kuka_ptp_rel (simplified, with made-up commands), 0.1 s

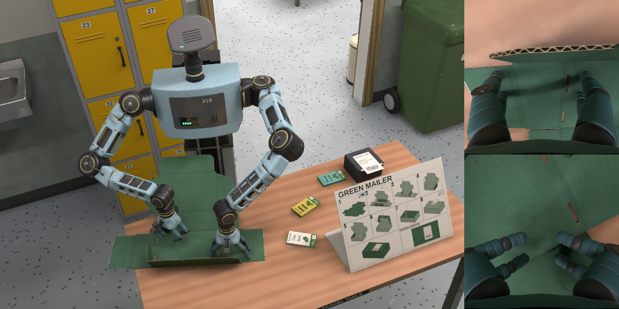R joints 31 45 -67 115 -135 86 10, 343 -152 812, 0 0 -100, -60 -80 0, 36, tips 19 -26 110, 19 26 110, -19 26 110, -19 -26 111. L joints 85 16 -124 85 -92 54 -24, 446 64 814, 1 0 -100, -9 -100 0, 112, tips 19 66 131, 19 -67 131, -19 -67 131, -19 67 131. Torso joints 763. Base. Camera 1525 138 2223, -76 -2 -65, 4 100 -8

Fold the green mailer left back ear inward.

R: PTP_REL {A1 0.50, A2 1.58, A3 1.07, A4 0.83, A5 1.19, A6 -0.29, A7 -0.91}
R: GRIP(36.0)
L: PTP_REL {A1 0.00, A2 -0.05, A3 0.01, A4 -0.02, A5 0.00, A6 0.02, A7 0.03}
L: GRIP(101.6)
